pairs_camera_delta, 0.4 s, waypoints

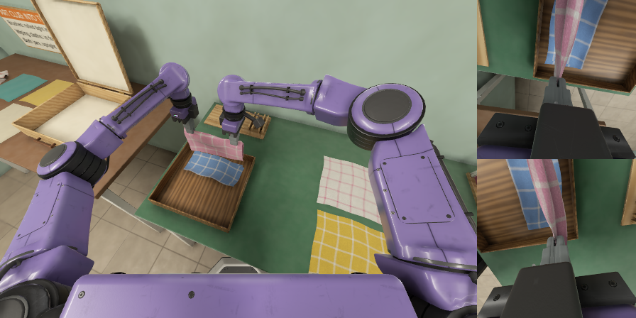R -15 -67 652, -1 58 82, 33 -77 55, 3. L -187 -116 686, -1 59 81, -33 76 -55, 2. Base. Head 0 55. Camera 682, 0 -57 -82

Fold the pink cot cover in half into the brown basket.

R: position x=+12 y=-13 z=+35 rotation rx=+0.7 ry=+0.3 rz=+0.2 grip=+1 | L: position x=+13 y=-15 z=+35 rotation rx=+1.1 ry=+0.2 rz=+0.2 grip=+1 | base forward=+0 left=+0 turn_left=+0.0
